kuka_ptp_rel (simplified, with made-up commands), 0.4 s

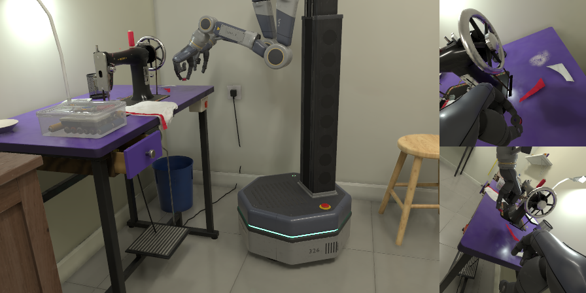R joints 26 -5 15 107 56 -94 -77, 373 -247 826, 21 22 -95, 68 67 30, 31, tips 15 15 124, 15 79 125, 6 44 74, -10 40 66, -21 39 60. L joints -22 15 -11 96 -4 -72 29, 468 -36 828, -3 -18 -98, -99 15 0, 6, tips 15 -32 125, 16 -63 126, 7 -44 66, -10 -42 59, -21 -41 54. Torso joints 582. Base. Camera 631 1606 1067, -17 -93 -32, -98 19 -5

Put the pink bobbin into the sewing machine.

R: PTP_REL {A1 0.10, A2 0.17, A3 0.13, A4 -0.26, A5 0.06, A6 -0.17, A7 -0.16}
R: GRIP(31.2)
L: PTP_REL {A1 -0.14, A2 0.16, A3 -0.08, A4 -0.19, A5 -0.14, A6 -0.05, A7 0.20}
L: GRIP(0.0)
SET_base({forward 10.8, left 81.1, turn_left -3.62})
